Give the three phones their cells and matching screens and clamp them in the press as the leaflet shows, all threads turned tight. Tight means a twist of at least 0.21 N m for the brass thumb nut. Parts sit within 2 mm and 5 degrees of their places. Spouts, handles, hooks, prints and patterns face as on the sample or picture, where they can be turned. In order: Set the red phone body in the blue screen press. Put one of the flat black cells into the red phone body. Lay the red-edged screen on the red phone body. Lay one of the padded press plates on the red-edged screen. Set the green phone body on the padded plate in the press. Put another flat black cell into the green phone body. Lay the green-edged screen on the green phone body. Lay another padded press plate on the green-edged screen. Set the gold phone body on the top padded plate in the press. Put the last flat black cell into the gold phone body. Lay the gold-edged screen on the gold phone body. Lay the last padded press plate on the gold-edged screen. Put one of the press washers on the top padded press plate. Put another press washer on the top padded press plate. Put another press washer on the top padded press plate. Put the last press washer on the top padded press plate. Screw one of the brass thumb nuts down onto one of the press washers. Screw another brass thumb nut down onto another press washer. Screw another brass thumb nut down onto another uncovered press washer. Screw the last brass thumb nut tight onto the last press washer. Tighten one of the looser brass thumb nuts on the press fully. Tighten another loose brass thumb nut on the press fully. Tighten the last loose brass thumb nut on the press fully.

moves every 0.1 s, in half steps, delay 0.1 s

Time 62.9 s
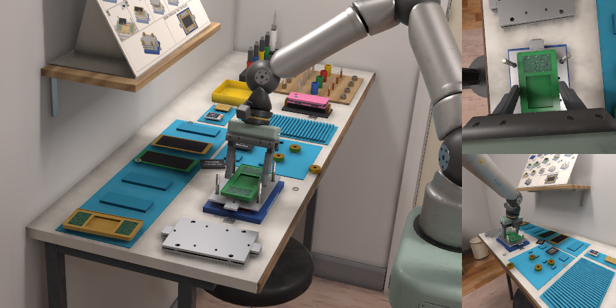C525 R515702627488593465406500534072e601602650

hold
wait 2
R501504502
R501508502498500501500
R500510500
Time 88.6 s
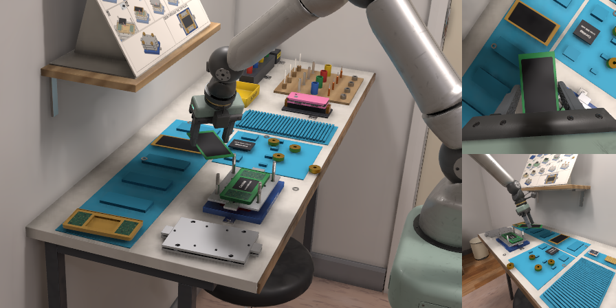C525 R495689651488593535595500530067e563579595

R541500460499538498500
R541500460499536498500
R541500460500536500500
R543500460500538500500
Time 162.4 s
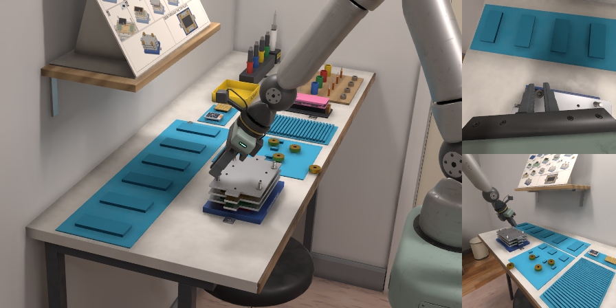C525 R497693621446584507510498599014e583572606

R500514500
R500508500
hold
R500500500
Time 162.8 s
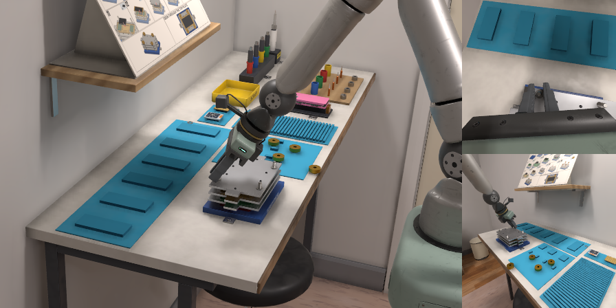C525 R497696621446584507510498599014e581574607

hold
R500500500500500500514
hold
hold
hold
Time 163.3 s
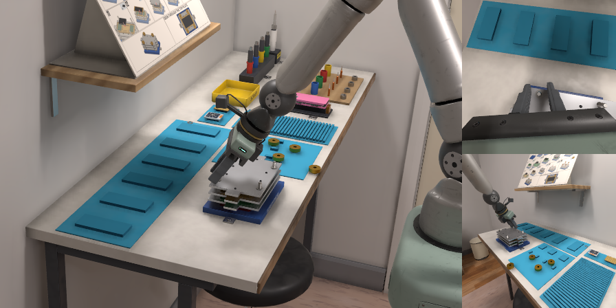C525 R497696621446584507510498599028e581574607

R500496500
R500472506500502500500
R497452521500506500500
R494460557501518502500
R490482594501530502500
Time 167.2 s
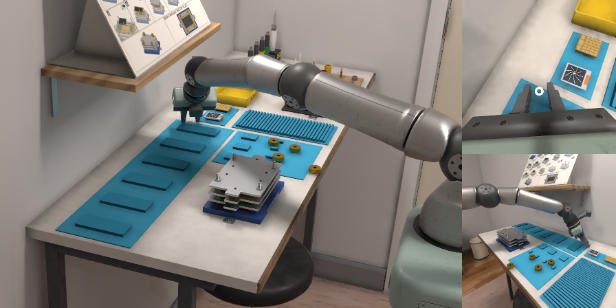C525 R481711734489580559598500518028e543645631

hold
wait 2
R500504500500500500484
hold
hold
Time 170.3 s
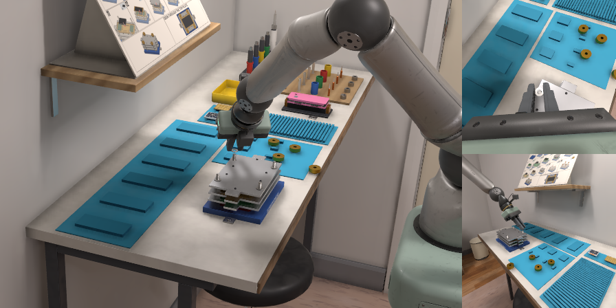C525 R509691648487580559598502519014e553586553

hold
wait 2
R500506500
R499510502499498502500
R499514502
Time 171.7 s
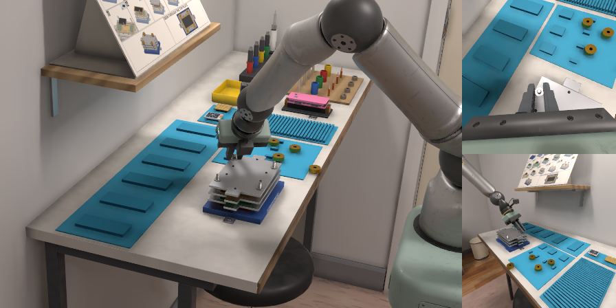C525 R509696648486580558598503520014e551588555

hold
hold
R503488503498496499500
R509468510493486498500
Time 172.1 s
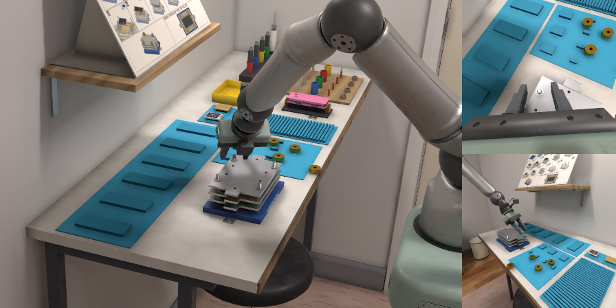C525 R509695648486580558598503520042e551588555

R518466520489478497500
R524482527486470493500
R522498529483464492500e560456610
R525500531483462492500e560468608
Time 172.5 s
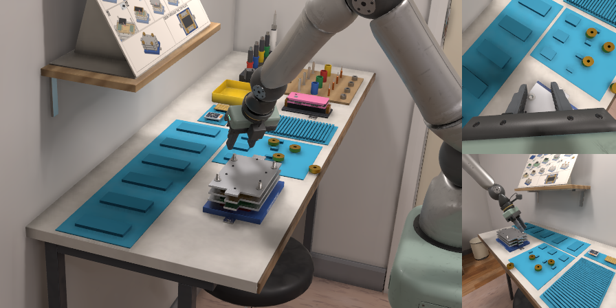C525 R513690652479586547592502538042e561577570

R527500530483462492500e560476600
R532508533482460488500e550490594
R535516538483454484500e536504588
R538520542483450482500e523514581
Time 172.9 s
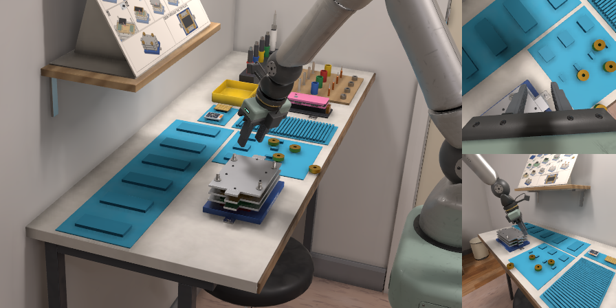C525 R519692660475592529577501564042e573572592

R546528548482442478500e512524584
R557538557482432472500
R560540561485430469500
R552536555490438472500
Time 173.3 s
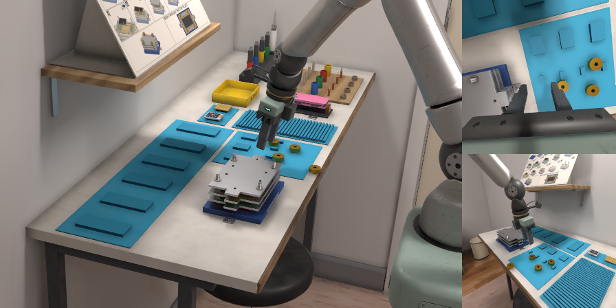C525 R530698671485599506540501592042e576577610

R540526541496454478500
R526516526498470484500
R514508515500484492500
hold
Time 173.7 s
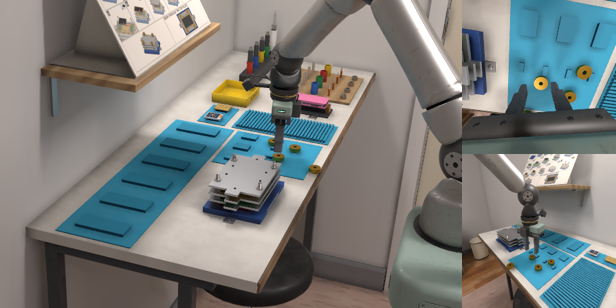C525 R537703679499600499509501600042e574585621

hold
hold
hold
hold
R500514500499500498500
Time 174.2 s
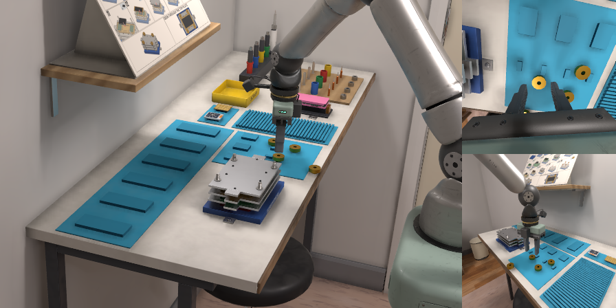C525 R538704679499600500508500600042e574585621

R500530500
R500532500
R500526500
R500520500
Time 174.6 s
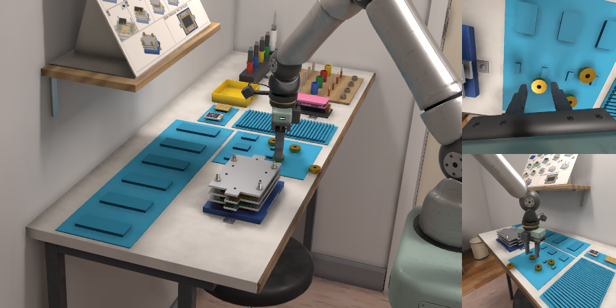C525 R538708679500600500508500600042e572588623

R500514500
R500506500
hold
hold
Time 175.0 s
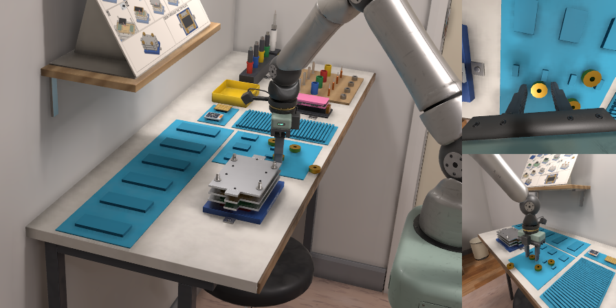C525 R538712679500600500508500600042e571590624

hold
hold
R500500500500500500479
hold
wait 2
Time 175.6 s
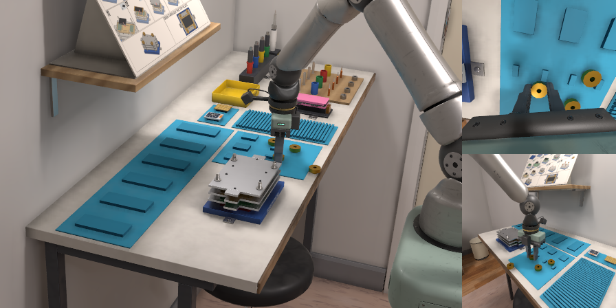C525 R538712679500600500508500600027e571590624

hold
R502500499500500500493
R500500500500500500504
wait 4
R499474498500472500500
R497448495500442500500
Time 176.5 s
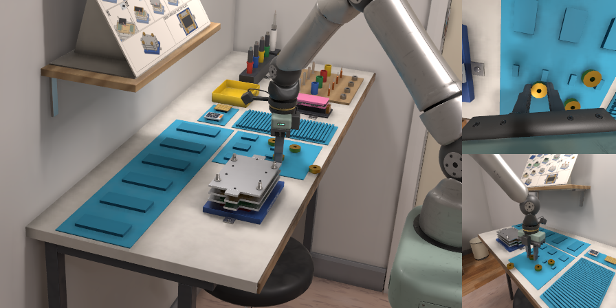C525 R538711679500600500506500600027e571590624

R489434480500418500500
R476434463500402500500
R464442443500396500500
R454454427500394500500
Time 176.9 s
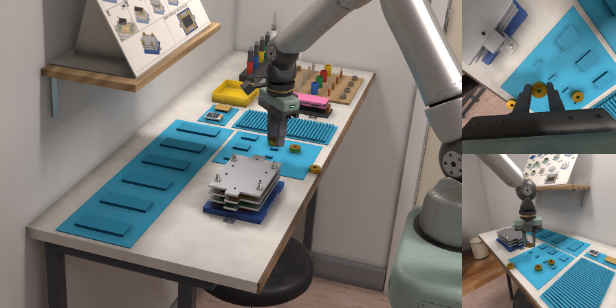C525 R534697673500600500443500582027e578582620

R447466419500394500500
R445474417500394500500
R446484415498394501500
R444492413498394501500
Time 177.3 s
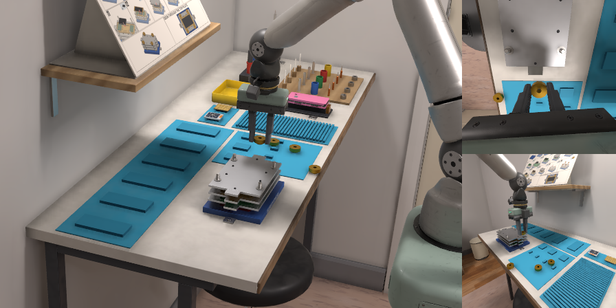C525 R522690655500600501401500514027e582577614

R443498412500394500500
R443500412500394500500e480504489
R444500413500396500500
R447500419500400500500
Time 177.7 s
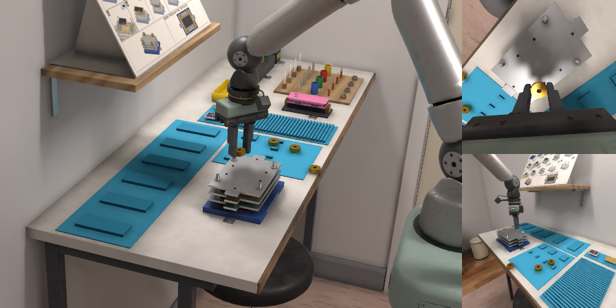C525 R510689636500600501422501438027e579577612

R454500429500414500500
R464504443498430501500
R478510464498456501500e491516519
R490512484500480500500e495514522
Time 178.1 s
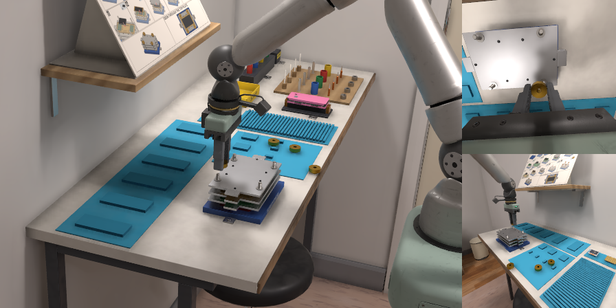C525 R501690621500600501472501404027e575579612

R497508497
R499502498
hold
hold
R500500500
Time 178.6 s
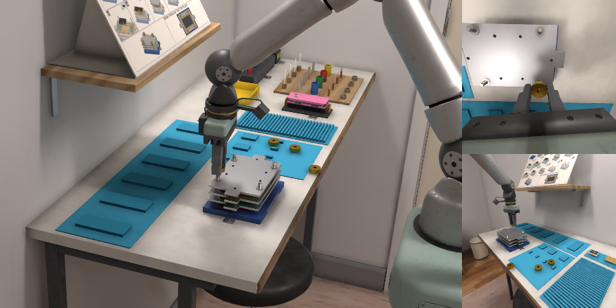C525 R500691620500600501476501403027e574581615

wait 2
R500506500
R500512500e502508514
R500516500e501512518
R501514502500506500500e499510513
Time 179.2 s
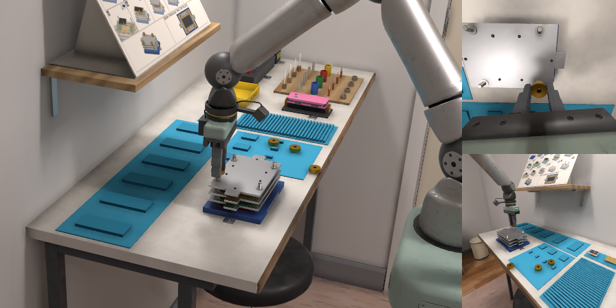C525 R500693620500600501476501403027e574582616

R500508500500546500500
R500504500500590500500
R500502500500610500500
R500502500500612500500
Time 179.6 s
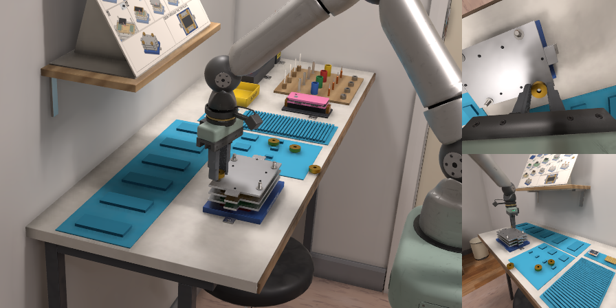C525 R500695620500600501436500423027e573582615

R500502500500612500500
R500502500500612500500
R500502500502612499500
R500502500502612499500
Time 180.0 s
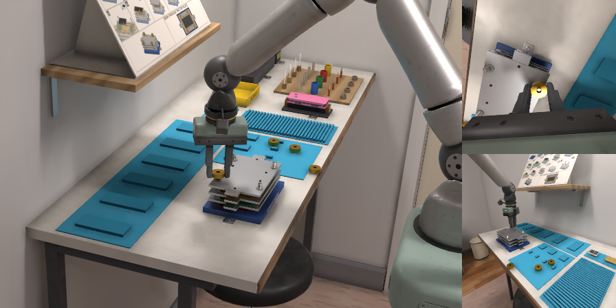C525 R500695620500600500400500499027e570580607

R500502500500612500500
R501502502500612500500
R501502502500612500500
R501502502500612500500
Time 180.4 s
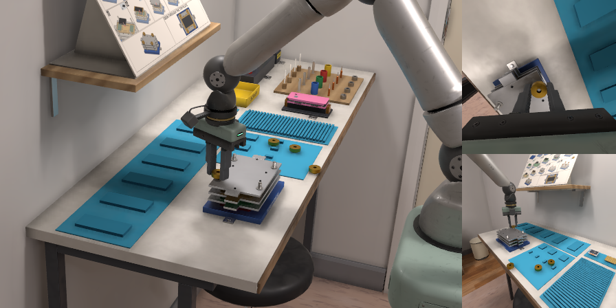C525 R500695620500600500434500575027e567579601

R501502502500612500500
R501502502500612500500
R501502502499612498500
R501502502499612498500
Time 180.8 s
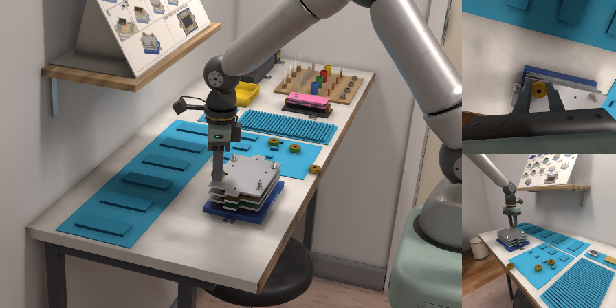C525 R500695620500600499513501599027e564579594

R501502502500612500500
R501502502500612500500
R501502502500612500500
R502502501500612500500
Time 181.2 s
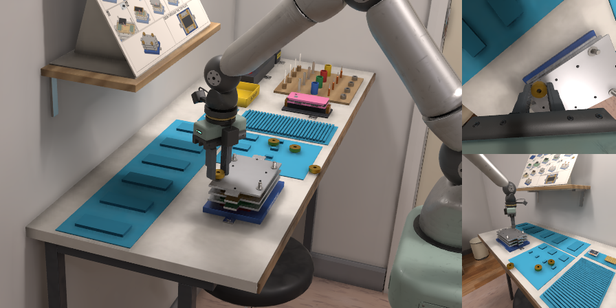C525 R500695621500600499584501555027e561579588

R502502499500612500500
R502502499500612500500
R500502500500612500500
R500502500500612500500
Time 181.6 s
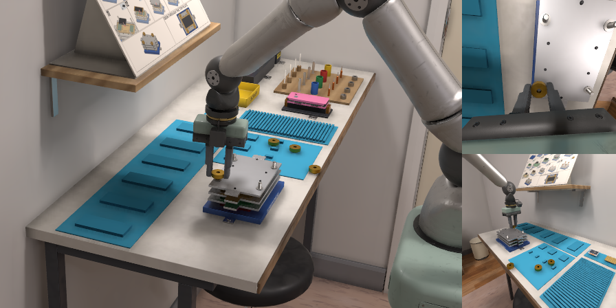C525 R500695621499600500596501472027e559580581

R500502500500612500500
R500502500500610500500
R500502500500612500500
R500502500500612500500
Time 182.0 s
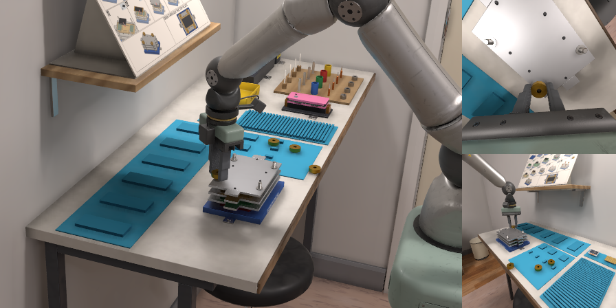C525 R500695620499600500542501409027e555582573

R500502500500612500500e475524451
R500502500500612500500
R500502500500612500500
R500502500500604500500e476532457
